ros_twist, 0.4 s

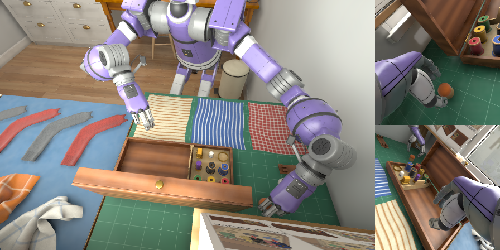R 532 45 903, 11 13 -99, 62 76 17, 35, tips 15 22 124, 23 72 126, 6 72 125, -10 40 66. L 611 495 820, 3 -1 -100, -91 42 -4, 50, tips 15 -14 124, 24 -79 125, 6 -79 125, -10 -40 66. Base. Camera 815 311 1379, -54 -22 -81, -37 93 0

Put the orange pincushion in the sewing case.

right_twist: {linear: {x: 0.000, y: 0.000, z: 0.000}, angular: {x: 0.00, y: 0.00, z: 0.00}}
right_gripper: {position: 0.035}
right_thumb: {thumb_x: 0.000, thumb_y: 0.000, thumb_z: 0.000}
right_index: {index_x: 0.000, index_y: 0.000, index_z: 0.000}
right_middle: {middle_x: 0.000, middle_y: 0.000, middle_z: 0.000}
right_ring: {ring_x: 0.000, ring_y: 0.000, ring_z: 0.000}
left_twist: {linear: {x: 0.002, y: 0.000, z: -0.023}, angular: {x: 0.00, y: 0.00, z: 0.00}}
left_gripper: {position: 0.050}
left_thumb: {thumb_x: 0.000, thumb_y: 0.000, thumb_z: 0.000}
left_index: {index_x: 0.000, index_y: 0.000, index_z: 0.000}
left_middle: {middle_x: 0.000, middle_y: 0.000, middle_z: 0.000}
left_ring: {ring_x: 0.000, ring_y: 0.000, ring_z: 0.000}
cmd_vel: {linear: {x: 0.000, y: 0.000}, angular: {z: 0.000}}
